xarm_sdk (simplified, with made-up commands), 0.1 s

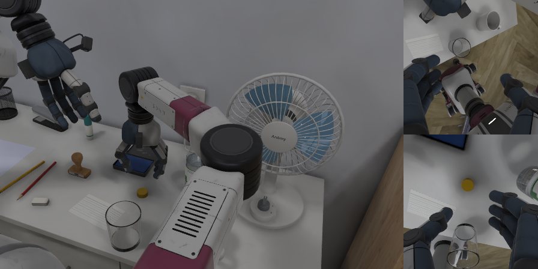R 659 -21 109, -1 0 -100, 36 -93 0, 55, tips 0 -37 145, 23 35 146, 0 35 146, -23 35 146. L 523 34 323, -3 -47 -88, -40 -80 44, 91, tips 0 55 145, 23 -53 147, 0 -53 147, -23 -53 147. Camera 52 -351 660, 81 24 -54, 32 -95 6
right.set_servo_cartesian([659.4, -20.8, 108.5, -179.9, 0.6, 21.4])
right.set_gripper_position(369)
right.move_thumb(0.0, -37.0, 144.8)
right.move_index(23.0, 35.4, 146.4)
right.move_middle(0.0, 35.4, 146.4)
right.move_ring(-23.0, 35.4, 146.4)
left.set_servo_cartesian([523.4, 34.4, 323.4, 153.4, -9.7, -22.0])
left.set_gripper_position(614)
left.move_thumb(0.0, 55.5, 145.0)
left.move_index(23.0, -53.2, 147.0)
left.move_middle(0.0, -53.2, 147.0)
left.move_ring(-23.0, -53.2, 147.0)

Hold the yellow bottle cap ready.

right.set_servo_cartesian([669.2, -10.5, 74.5, -180.1, 0.1, 29.4])
right.set_gripper_position(375)
right.move_thumb(0.0, -37.5, 144.8)
right.move_index(23.0, 36.0, 146.4)
right.move_middle(0.0, 36.0, 146.4)
right.move_ring(-23.0, 36.0, 146.4)
left.set_servo_cartesian([527.3, 33.3, 318.5, 151.8, -10.9, -23.2])
left.set_gripper_position(618)
left.move_thumb(0.0, 56.0, 145.0)
left.move_index(23.0, -53.6, 147.0)
left.move_middle(0.0, -53.6, 147.0)
left.move_ring(-23.0, -53.6, 147.0)
